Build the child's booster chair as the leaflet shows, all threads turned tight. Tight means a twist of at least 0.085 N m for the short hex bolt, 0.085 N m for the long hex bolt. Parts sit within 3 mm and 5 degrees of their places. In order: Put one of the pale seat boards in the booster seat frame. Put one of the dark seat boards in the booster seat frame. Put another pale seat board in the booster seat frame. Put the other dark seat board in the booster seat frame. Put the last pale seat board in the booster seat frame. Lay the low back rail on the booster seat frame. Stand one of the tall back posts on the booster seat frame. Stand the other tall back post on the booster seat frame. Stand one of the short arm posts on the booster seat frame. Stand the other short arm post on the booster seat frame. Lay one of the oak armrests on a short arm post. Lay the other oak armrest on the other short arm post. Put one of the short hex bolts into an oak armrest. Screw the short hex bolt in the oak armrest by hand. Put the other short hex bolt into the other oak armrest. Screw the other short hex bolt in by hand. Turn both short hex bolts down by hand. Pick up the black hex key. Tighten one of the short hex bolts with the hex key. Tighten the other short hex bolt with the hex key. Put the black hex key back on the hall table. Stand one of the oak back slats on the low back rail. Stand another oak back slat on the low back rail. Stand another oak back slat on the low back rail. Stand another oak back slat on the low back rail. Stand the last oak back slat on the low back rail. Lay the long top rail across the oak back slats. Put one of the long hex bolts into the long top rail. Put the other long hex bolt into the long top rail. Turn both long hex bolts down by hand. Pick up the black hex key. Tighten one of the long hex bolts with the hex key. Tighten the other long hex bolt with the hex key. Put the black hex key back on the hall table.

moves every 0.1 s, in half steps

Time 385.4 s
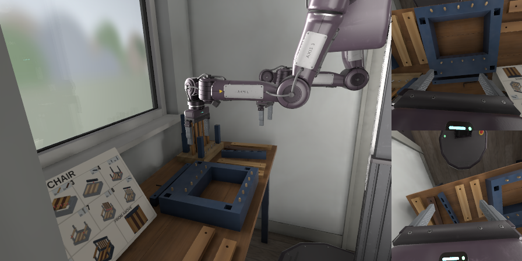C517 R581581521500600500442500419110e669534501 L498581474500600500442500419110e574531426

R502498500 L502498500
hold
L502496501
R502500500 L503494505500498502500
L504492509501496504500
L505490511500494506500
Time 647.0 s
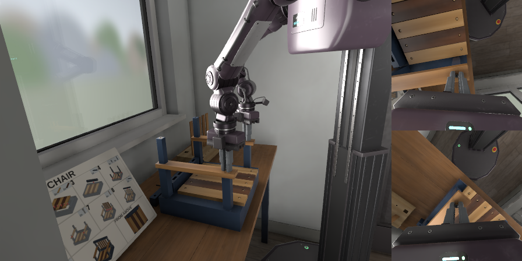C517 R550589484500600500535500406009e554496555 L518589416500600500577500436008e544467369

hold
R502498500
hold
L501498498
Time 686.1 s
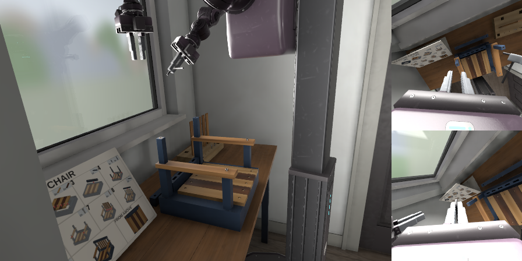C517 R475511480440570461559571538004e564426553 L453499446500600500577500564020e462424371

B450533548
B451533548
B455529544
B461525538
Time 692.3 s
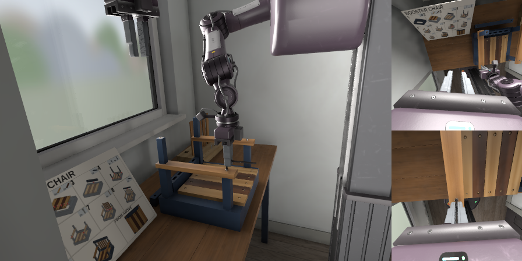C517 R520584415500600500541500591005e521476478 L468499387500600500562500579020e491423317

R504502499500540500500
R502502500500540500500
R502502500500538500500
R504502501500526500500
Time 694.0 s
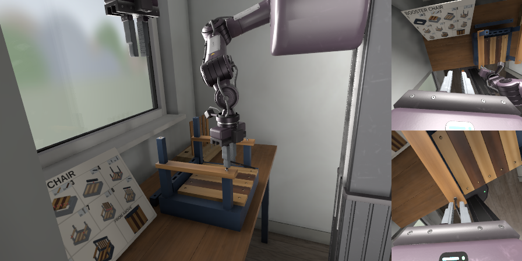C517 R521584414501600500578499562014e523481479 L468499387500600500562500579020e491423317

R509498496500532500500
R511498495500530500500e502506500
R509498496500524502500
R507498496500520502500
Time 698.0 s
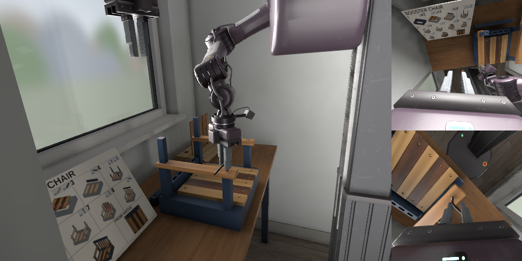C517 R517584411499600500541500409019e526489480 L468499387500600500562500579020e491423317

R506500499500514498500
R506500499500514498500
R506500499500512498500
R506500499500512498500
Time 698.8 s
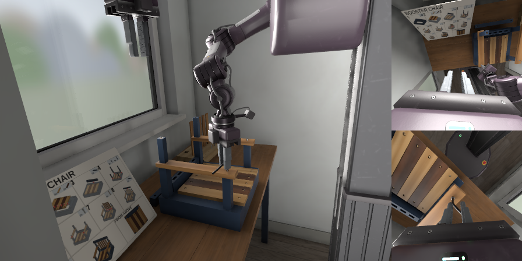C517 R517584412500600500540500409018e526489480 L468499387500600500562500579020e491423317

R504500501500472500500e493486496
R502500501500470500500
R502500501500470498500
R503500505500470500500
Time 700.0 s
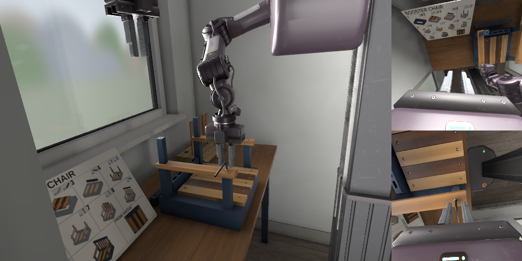C517 R518584414501600500588499453023e523482480 L468499387500600500562500579020e491423317

R502498501
hold
R502500501500500502477
hold
hold
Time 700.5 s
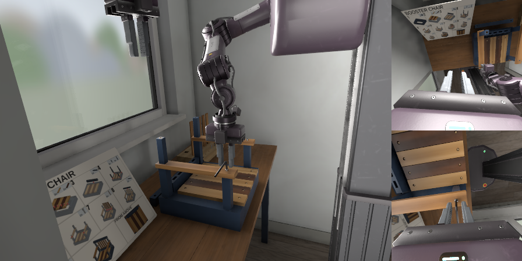C517 R518584414500600500588500453016e523482480 L468499387500600500562500579020e491423317

hold
hold
hold
R504498501498500500500
R504498501492498502500
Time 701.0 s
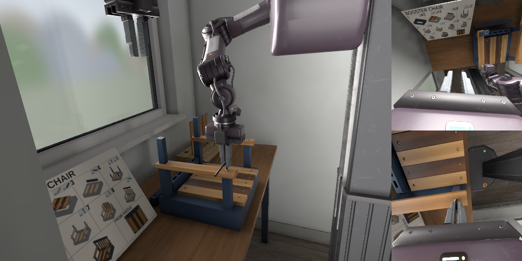C517 R518584414500600500588500453004e523482480 L468499387500600500562500579020e491423317

R504496501489496505500
R502494501491502504500
R502492501496508501500
R504490499500504500500
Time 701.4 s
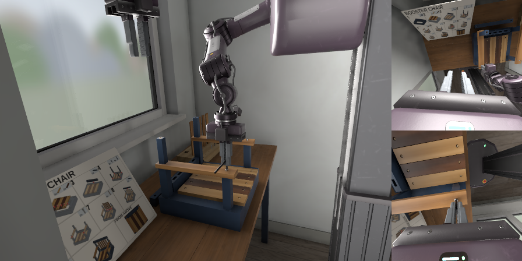C517 R518583414497600494588499452004e525482485 L468499387500600500562500579020e491423317

R502490500500496500500
R500490500500496500500
R502488501
R503490503
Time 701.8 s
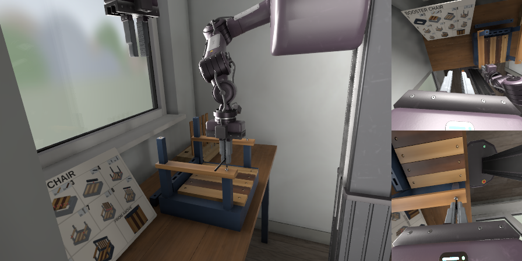C517 R518581414498600494588499453004e524480485 L468499387500600500562500579020e491423317

R503496503500502500500
hold
hold
hold
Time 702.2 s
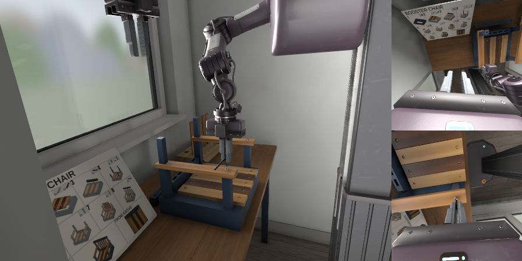C517 R518581414498600494588499452004e525480485 L468499387500600500562500579020e491423317

hold
R505476505500498502500
R510456514500492502500
R518462537500482500500
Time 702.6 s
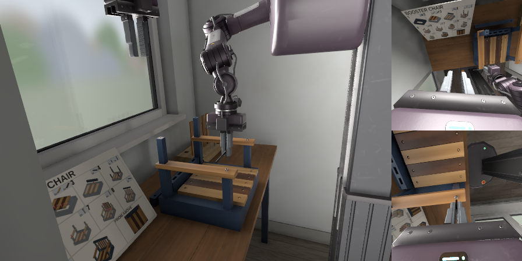C517 R519576416497600495589500455004e525478487 L468499387500600500562500579020e491423317

R528480555500470500500e515466552
R533492566500464500500e523466556
R536496569500464500500e529470559
R536498569500464498500
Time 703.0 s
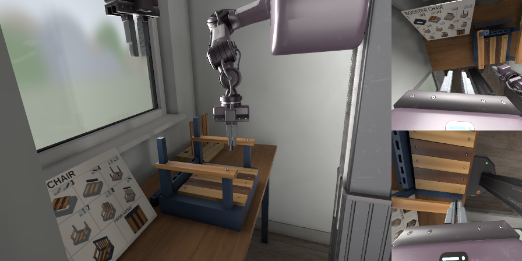C517 R526573431499600494598500482004e530471499 L468499387500600500562500579020e491423317

R534498570500462500500
R536496569500462500500
R536496569500462500500
R534498570500462500500
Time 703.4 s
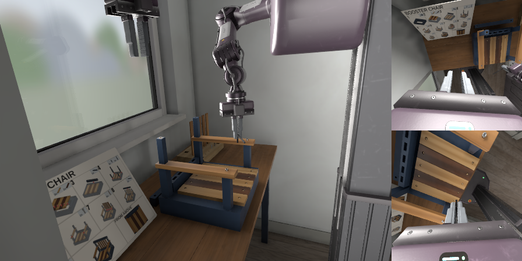C517 R534573446501600494599500511004e539465512 L468499387500600500562500579020e491423317

R534498570500462500500e569492559
R534496570500462500500e586506563
R537498571500462500500e597512558
R537498571500462500500e604512550
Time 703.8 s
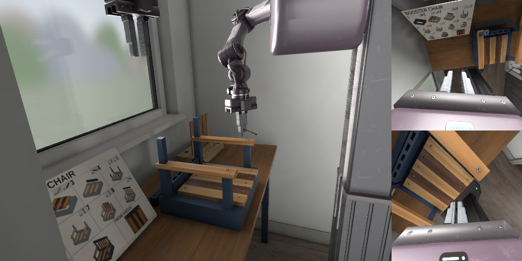C517 R540572460503600494593500536004e558465525 L468499387500600500562500579020e491423317

R536498569502462500500e605510541
R536498567500462500500e605508531
R534500568500462500500e599498522
R531510564502466500500
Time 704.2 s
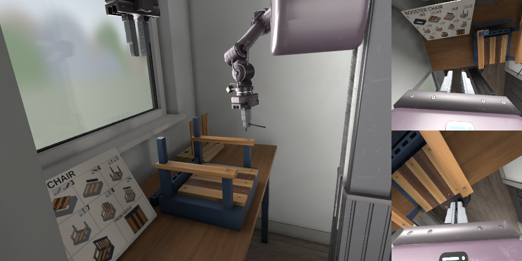C517 R548572475504600494579500561004e582466533 L468499387500600500562500579020e491424317

R524522554502472501500
R514534530500482502500e533516500
R506536509e508522498
R502522500e493514496
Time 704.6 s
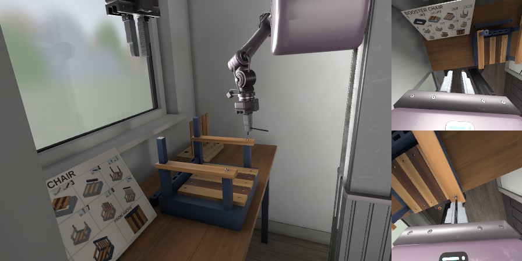C517 R552579483505600496570500572004e590468533 L468499387500600500562500579020e491423317

R500506498500500500500
hold
hold
R504498499
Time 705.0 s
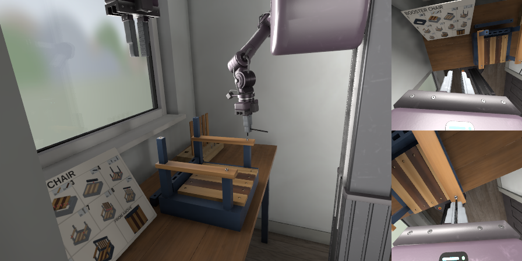C517 R551580483505600496570500572004e589469533 L468499387500600500562500579020e491423317

hold
hold
hold
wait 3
R500506498500498500504
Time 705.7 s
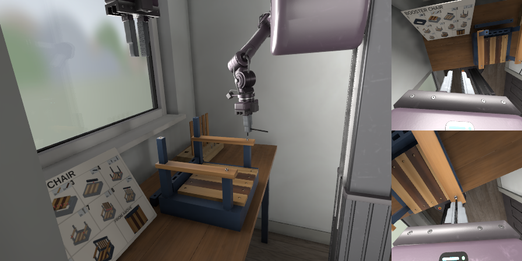C517 R551580483505600496570500571004e589469533 L468499387500600500562500579020e491423317

R500512498
R500514498500498498500
R500512498500496498500
R500510498
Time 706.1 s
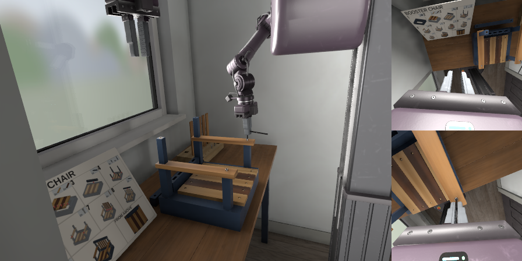C517 R551583483506600495568499573005e587470533 L468499387500600500562500579020e491423317

R500508500
R502506500
R502504500
R502502500
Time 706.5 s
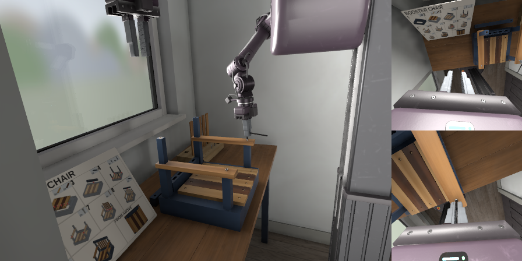C517 R551584483506600496568499573005e586471532 L468499387500600500562500579020e491423317

hold
hold
R501502498500516500500
R501502498500534500500
R501502498500538500500
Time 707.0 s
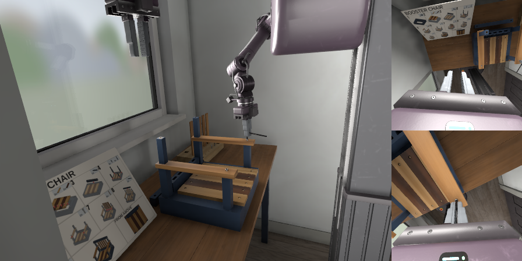C517 R551584483505600495576499565005e587471532 L468499387500600500562500579020e491423317

R502502500500538500500
R502502500500540500500
R502502500500540500500
R502502500500540500500
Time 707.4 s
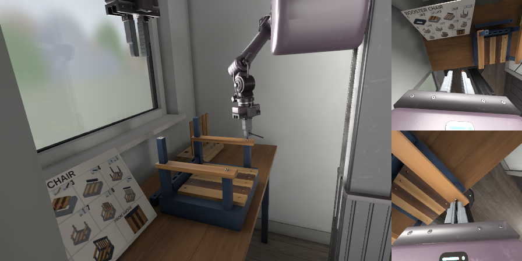C517 R550584483504600493590500544005e590472532 L468499387500600500562500579020e491423317

R502502500500538500500
R502502500502524500500
R502502500502510500500
hold
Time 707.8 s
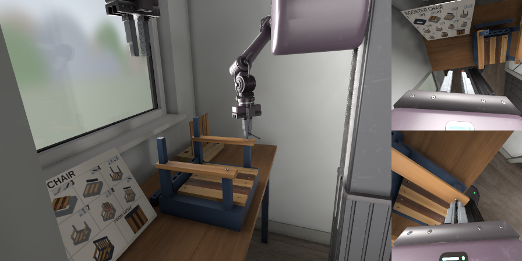C517 R550584483502600493597500525005e592472532 L468499387500600500562500579020e491423317

hold
R502500500500500500500 L502494500
hold
hold
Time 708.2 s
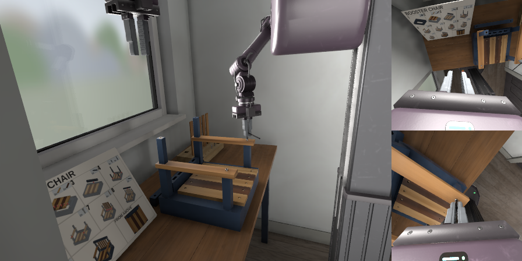C517 R550584483502600493597500526005e592472532 L468498387500600500562500579020e491423317

hold
R502498500500500500500 L501494498
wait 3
R501500498500502500510
R501500498500502500509
hold
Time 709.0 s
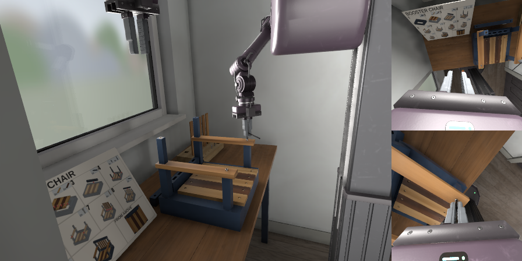C517 R550584483502600492597501526005e592472532 L468498387500600500562500579020e491423317

hold
hold
hold
R502498500502502500500
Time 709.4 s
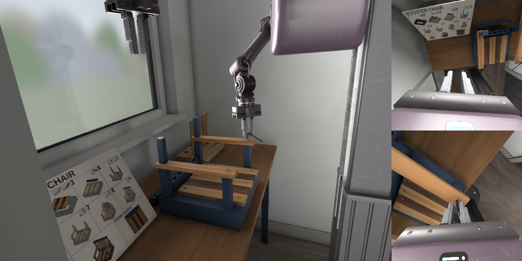C517 R550584482502600492597500526014e592472532 L468498387500600500562500579020e491423317

R503500497502510500500
R502500493504520499500
R504500491506528500500
R505498488506530500500
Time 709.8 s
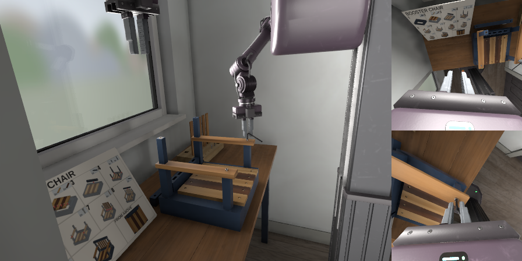C517 R550584482501600495599499515014e591473532 L468498387500600500562500579020e491423317

R505498486506532500500
R505498488506530500500
R504498491504524501500
R504498491502518501500
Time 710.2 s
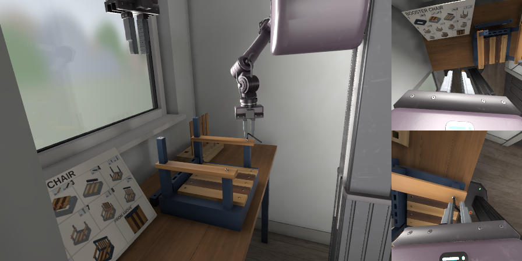C517 R551584480500600499600500490016e589475532 L468498387500600500562500579020e491423317

R504498493502518500500
R505498495500522500500
R503498495500524500497
R503498495500524498500
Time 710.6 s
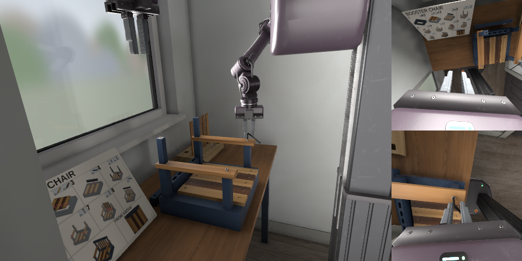C517 R551584479500600500597501475017e589476532 L468498387500600500562500579020e492423317

R501498496500524498500
R501498496498526500500
R501498496498526500500
R503498495500526500500e492498500
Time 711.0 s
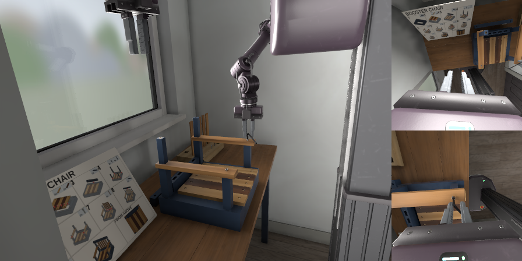C517 R551584479499600500592500460017e590476532 L468498387500600500562500579020e492423317

R503498495500526498500
R503498497500524498500
R503498497500526498500
R503498495500526500500
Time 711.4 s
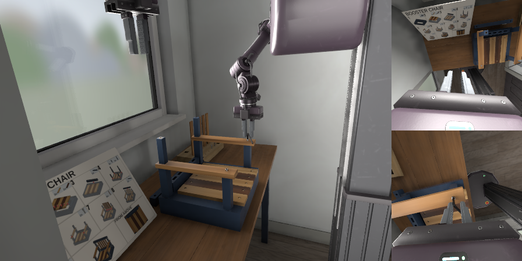C517 R550584479500600500582500443017e589476532 L468498387500600500562500579020e492423317

R503498495500526500500
R503498497500524498500
R503498497500516498500
hold
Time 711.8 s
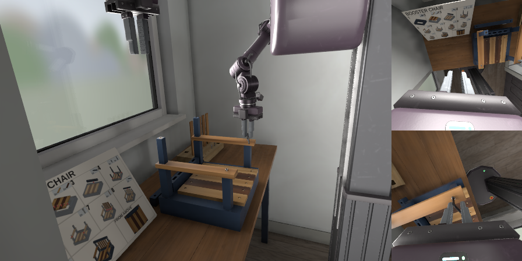C517 R550584479500600500574500432017e589477531 L468498387500600500562500579020e492423317

hold
R506498499500490498510
R504498499500476498504
R502500500500472498500
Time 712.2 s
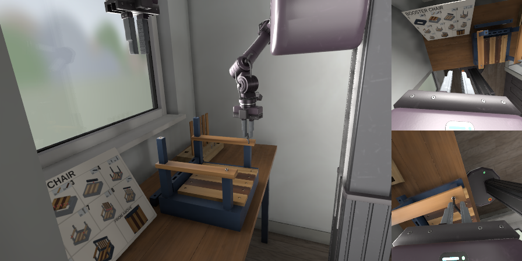C517 R550584479500600500579500438016e589477531 L468498387500600500562500579020e492423317

R501500498500470500500
R502500500500470500500
R501498504500470500500
R501498506500470500500
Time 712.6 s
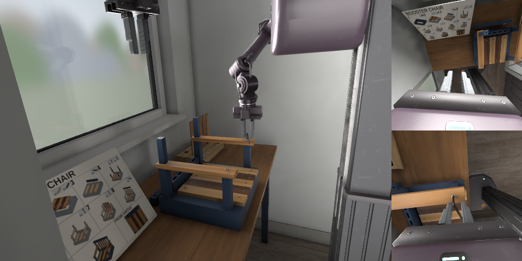C517 R550584479500600500591500458022e589476531 L468498387500600500562500579020e491423317

R503500505500470500500
R503500505500470500500e494492501
R501498506500470500500
R501498506500470500500
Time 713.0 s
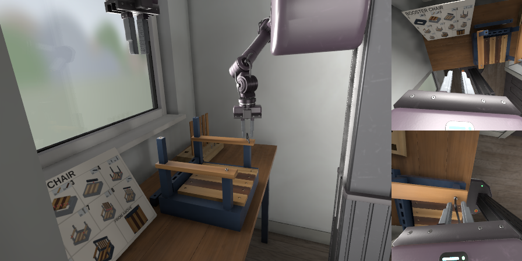C517 R550584481500600500598500480022e589475532 L468498387500600500562500579020e491423317

R502500508500474500500
R501500506500484500500
hold
hold
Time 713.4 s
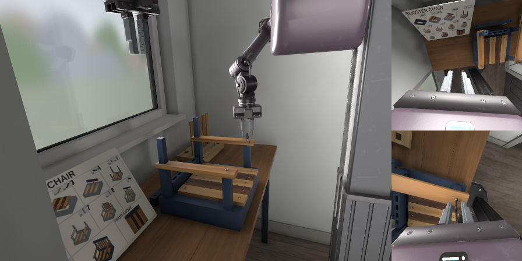C517 R550584482501600500600499493022e589474532 L468498387500600500562500579020e491423317

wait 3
R501500496
hold
hold
R502498500
hold
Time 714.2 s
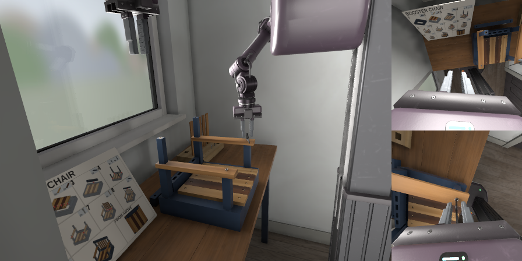C517 R550584482501600500600499493022e589474532 L468498387500600500562500579020e491423317

R502498500500500502479
hold
hold
hold
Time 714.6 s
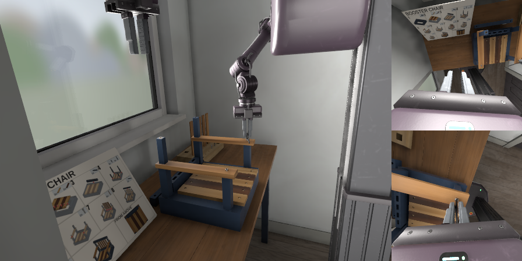C517 R550584482500600500600500493005e589474532 L468498387500600500562500579020e491423317

hold
hold
R501500498500498500500
R501500498494496500500
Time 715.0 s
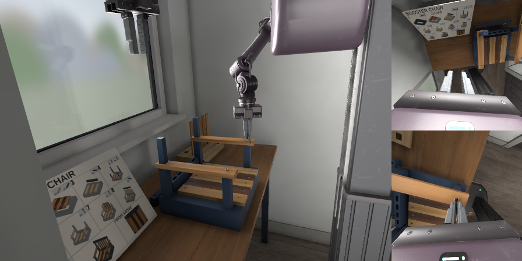C517 R550584482500600499600500494004e589474532 L468498387500600500562500579020e491423317

R501498498488494501500
R501496498490502501500
R501494498496510501500
R501490498500504500500
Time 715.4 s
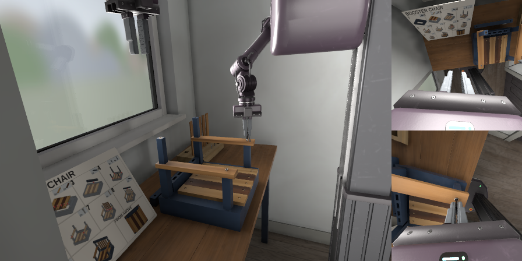C517 R550583482500600494600500491004e593473532 L468498388500600500562500579020e491423317

R501490498500494500500
R501488498
R501488498500500500500
R502492500
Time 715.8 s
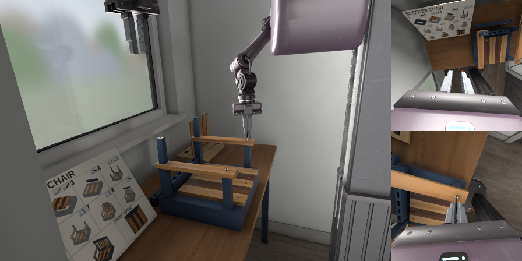C517 R550581481500600494600500494004e593472532 L468498387500600500562500579020e491423317

hold
hold
hold
R497476497500500502500 L509512510505504495500e500492506
R489456490500498506500 L517530525510508489500e497492511
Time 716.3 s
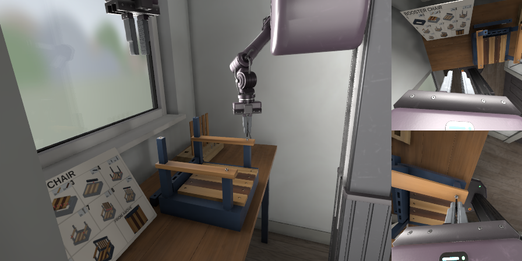C517 R550580481500600494600500494004e594471533 L468498388501600501562499578020e492422318

R463458474498492515500 L524544539514512484500e485508514
R435472457494484524500 L529552550517516479500
R423480447493480529500 L528556555519516477500
R418484447493480531500 L527558557521516476500
